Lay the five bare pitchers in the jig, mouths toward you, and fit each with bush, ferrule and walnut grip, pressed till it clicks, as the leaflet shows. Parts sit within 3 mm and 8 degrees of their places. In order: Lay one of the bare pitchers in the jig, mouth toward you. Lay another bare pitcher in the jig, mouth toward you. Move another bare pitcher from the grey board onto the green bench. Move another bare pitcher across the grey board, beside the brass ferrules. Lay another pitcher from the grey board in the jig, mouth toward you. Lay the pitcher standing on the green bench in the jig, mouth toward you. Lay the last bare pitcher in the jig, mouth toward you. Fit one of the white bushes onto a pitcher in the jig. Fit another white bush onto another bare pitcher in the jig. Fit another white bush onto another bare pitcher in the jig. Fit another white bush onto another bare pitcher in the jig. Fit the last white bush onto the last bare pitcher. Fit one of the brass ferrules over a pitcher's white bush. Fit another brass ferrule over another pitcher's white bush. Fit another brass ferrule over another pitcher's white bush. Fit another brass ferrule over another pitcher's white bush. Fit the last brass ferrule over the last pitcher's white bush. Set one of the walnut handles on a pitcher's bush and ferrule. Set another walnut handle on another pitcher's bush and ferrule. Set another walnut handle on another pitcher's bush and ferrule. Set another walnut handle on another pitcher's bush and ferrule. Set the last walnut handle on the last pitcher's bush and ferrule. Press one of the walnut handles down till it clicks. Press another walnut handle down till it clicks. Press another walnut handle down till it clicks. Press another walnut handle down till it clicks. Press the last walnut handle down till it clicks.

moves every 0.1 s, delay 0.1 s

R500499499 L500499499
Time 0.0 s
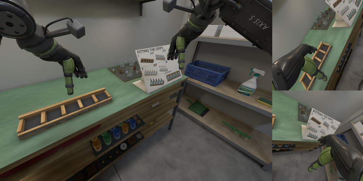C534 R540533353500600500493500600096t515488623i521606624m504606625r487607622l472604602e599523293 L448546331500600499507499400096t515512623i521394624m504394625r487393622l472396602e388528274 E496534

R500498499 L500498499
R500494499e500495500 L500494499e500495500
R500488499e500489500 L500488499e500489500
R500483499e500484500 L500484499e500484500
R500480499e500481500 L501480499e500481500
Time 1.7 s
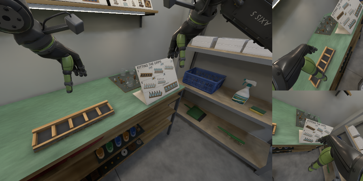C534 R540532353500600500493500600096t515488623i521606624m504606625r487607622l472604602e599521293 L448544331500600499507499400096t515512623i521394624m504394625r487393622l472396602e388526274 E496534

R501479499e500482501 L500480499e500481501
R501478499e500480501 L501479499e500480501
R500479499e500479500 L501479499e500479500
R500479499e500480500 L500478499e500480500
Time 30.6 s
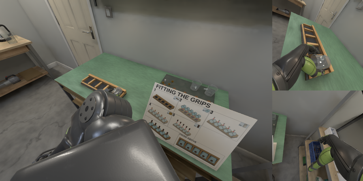C546 R631529238500600500591500542096t515488623i521606624m504606625r487607622l472604602e596518162 L461639378552545572583492446062t515492624i524416625m506415626r490460563l478460555e429607260 E566546

L500498500r500500502l500500502
L500490500r500500502
L500480500l500500502
L500472500r500500501
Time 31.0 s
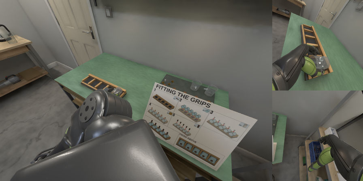C546 R631529238500600500591500542096t515488623i521606624m504606625r487607622l472604602e596518162 L461635378552545573584491446061t515491624i524416625m506416626r490459565l478460558e427605260 E566546

L500467500l501500501e482481508
L501457501500502501500e477474511
L505450501501504501500t500506500i500494500m500494500e481478510
L519462502502512502500t500510500i500490500m500490500l500501501e487485510
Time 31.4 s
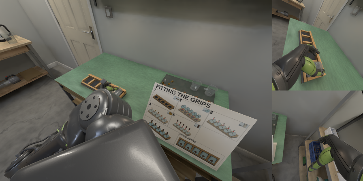C546 R631529238500600500591500542096t515488623i521606624m504606625r487607622l472604602e597518162 L462617378553546571582492443063t515492625i524415625m506415626r490460566l479460559e419596264 E566546

L532480504504520504500e492492513
L539493506506524506500
L540502507506525507500
L538506505506525508500e493493525
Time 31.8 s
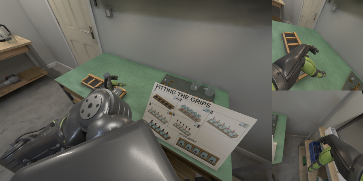C546 R631529238500600500591500542096t515488623i521606624m504606625r487607622l472604602e596518162 L479612379571547553558503419080t515501624i524406625m506406626r490460566l478461560e414592273 E566546

L535505504508525510500e497498523
L530503502511523512500
L525502500513520513500
L522502499513519514500
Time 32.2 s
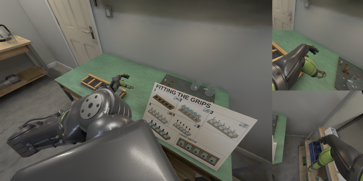C546 R631529238500600500591500542096t515488623i521606624m504606625r487607622l472604602e596518161 L493615380577553534525524406080t515501624i524406625m506406626r490460566l478461560e413590282 E566546

L521501499514519514500
L520501499514518514500
L519501499514517514500
L514500500512514511500
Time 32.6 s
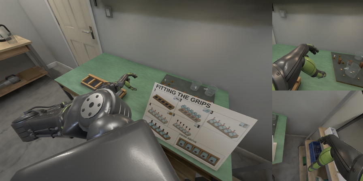C546 R631529238500600500591500542096t515488623i521606624m504606625r487607622l472604602e596518161 L501616379573564525491546411080t515501624i524406625m506406626r490460566l478461560e411585293 E566546

L510500500509510507500e501498511
L508500499507507506500e502501508
L508499499506507506500e501499508
L508499499506507506500e501498509
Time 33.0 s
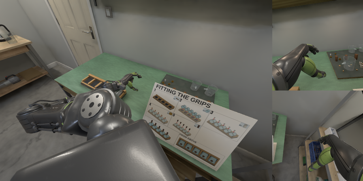C546 R631529238500600500591500542096t515488623i521606624m504606625r487607622l472604602e596518161 L505617379569568523475553419080t515501624i524406625m506406626r490460566l478461560e412584297 E566546

L507500499506506505500e501498508
L505500499504504504500e501499505
L504499499504504504500e501499504
L504499499504504504500e501499505
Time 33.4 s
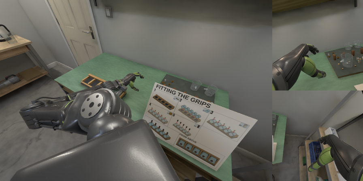C546 R631529238500600500591500542096t515488623i521606624m504606625r487607622l472604602e596518161 L507617379566571523465557426080t515501624i524406625m506406626r490460566l478461560e412584300 E566546

L504499499504504503500e501499505
L504499499504504503500e501499505
L504500499504504503500e503507501
L505500499504504504500e506517495
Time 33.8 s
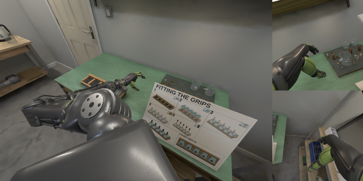C546 R631529238500600500591500542096t515488623i521606624m504606625r487607622l472604602e596518161 L509618379564573524458559431080t515501624i524406625m506406626r490460566l478461560e413584302 E566546

L509499499508508507500e513531493
L514500499513514511500e521539496
L517501499516517513500e523534504
L517501500517517513500e516518513
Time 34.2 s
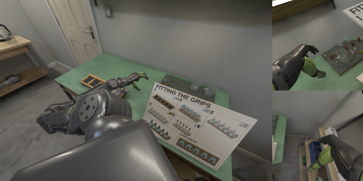C546 R631529238500600500591500542096t515488623i521606624m504606625r487607622l472604602e596518161 L514618379558577526438562452080t515501624i524406625m506406626r490460566l478461560e421599301 E566546

L517501500517517513500
L517501500517518513500
L516501500517518512500
L516501500516519511500
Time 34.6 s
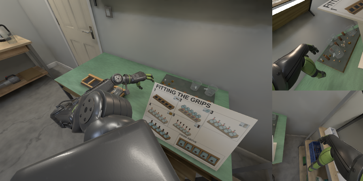C546 R631529238500600500591500542096t515488623i521606624m504606625r487607622l472604602e596518161 L521619380550581532418556487080t515501624i524406625m506406626r490460566l478461560e425600310 E566546

L516501501516520510500
L516501501516521509500
L515501501515522509500
L515501501514522508500
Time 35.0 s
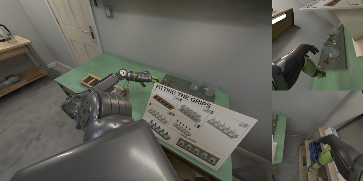C546 R631529238500600500591500542096t515488623i521606624m504606625r487607622l472604602e596518161 L528621381549580535413542527080t515501624i524406625m506406626r490460566l478461560e431599321 E566546

L515501500514522507500e515490527
L515501500513523506500e516489527
L515501499512524505500e519489527
L516501499512524504500e521489527
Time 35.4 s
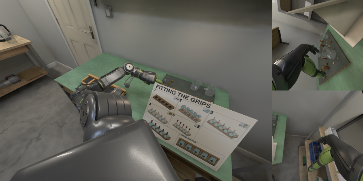C546 R631529238500600499591500542096t515488623i521606624m504606625r487607622l472604602e596518161 L535622381554578532426525562080t515501624i524406625m506406626r490460566l478461560e438595333 E566546

L516501499511525503500e522487527
L516501498510525502500e524486526
L516501497509526502500
L515501496508526501500
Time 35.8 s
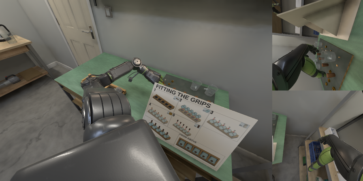C546 R631529238500600499591500542096t515488623i521606624m504606625r487607622l472604602e596518161 L543623380561576521455511589080t515501624i524406625m506406626r490460566l478461560e449588345 E566546

L515501496507526500500
L515501496505526499500
L514500496504524499500
L512500496503521499500
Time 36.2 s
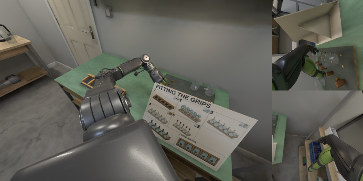C546 R631529237500600499591500542096t515488623i521606624m504606625r487607622l472604602e596518161 L549624378566575502493504600080t515501624i524406625m506406626r490460566l478461560e465587352 E566546

L510500496503517499500e530500506
L509501496503513500500e525498505
L505504497502509500500
L502508498
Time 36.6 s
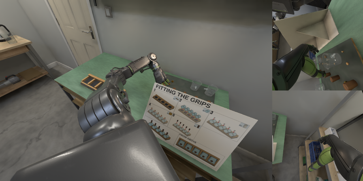C546 R631529237500600499591500542096t515488623i521606624m504606625r487607622l472604602e596518161 L553626377566574490514500599080t515501624i524406625m506406626r490460566l478461560e476587354 E566546

L500507498500501500500
L500504499
L500501499
hold
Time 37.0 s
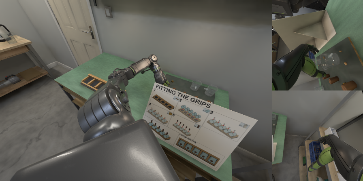C546 R631529237500600500591500542096t515488623i521606624m504606625r487607622l472604602e596518161 L553629377566574490515500599080t515501624i524406625m506406626r490460566l478461560e477588354 E566546

hold
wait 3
L499498498
L498498497
hold
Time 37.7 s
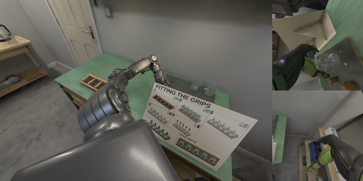C546 R631529237500600500591500542096t515488623i521606624m504606625r487607622l472604602e596518161 L553628377566574490515500599080t515501624i524406625m506406626r490460566l478461560e476588353 E566546

hold
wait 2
Le506508497
Le509513495
Le510514494
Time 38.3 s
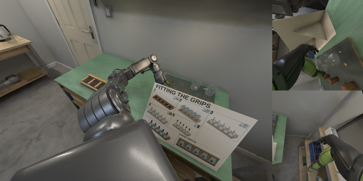C546 R631529237500600499591500542096t515488623i521606624m504606625r487607622l472604602e596518161 L553628376566574490515500599080t515501624i524406625m506406626r490460566l478461560e478591352 E566546

Le510513494
hold
hold
hold
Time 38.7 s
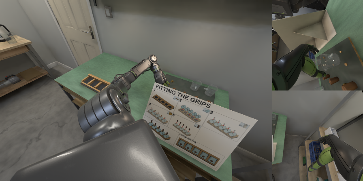C546 R631529237500600500591500542096t515488623i521606624m504606625r487607622l472604602e596518161 L553628376566574490515500599080t515501624i524406625m506406626r490460566l478461560e480594350 E566546

L501506499500498500500
L503514500500496500500
L502518500501496500500
L501517499
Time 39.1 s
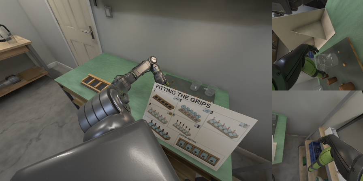C546 R631529237500600500591500542096t515488623i521606624m504606625r487607622l472604602e596518161 L553633377566574492511500599080t515501624i524406625m506406626r490460566l478461560e480596349 E566546

L500514498
L500510498500500500500
L499505499
hold
